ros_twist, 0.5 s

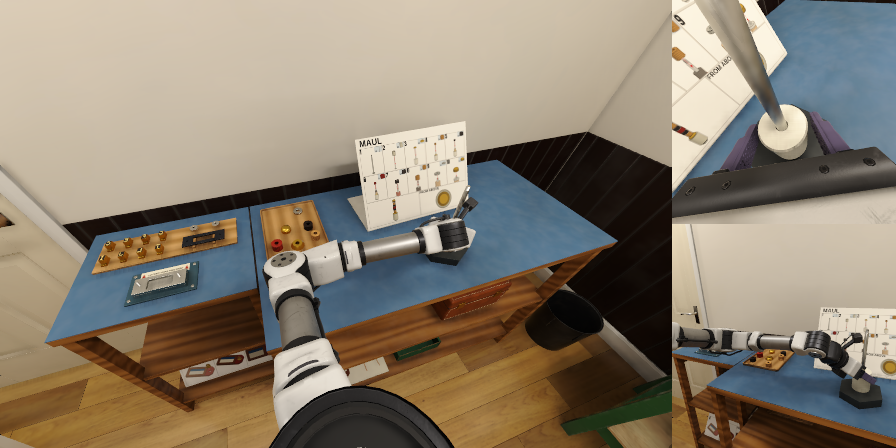R 859 -190 82, 76 -23 -61, -29 -96 1, 70. Base. Head 13 44. Camera 250 19 632, 70 16 -69, 23 -97 0

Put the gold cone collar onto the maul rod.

twist: {linear: {x: -0.092, y: 0.059, z: 0.068}, angular: {x: 0.00, y: 0.01, z: 0.05}}
gripper: {position: 0.051}
cmd_vel: {linear: {x: 0.000, y: 0.000}, angular: {z: 0.000}}
head: {pan: 0.00, tilt: 0.00}
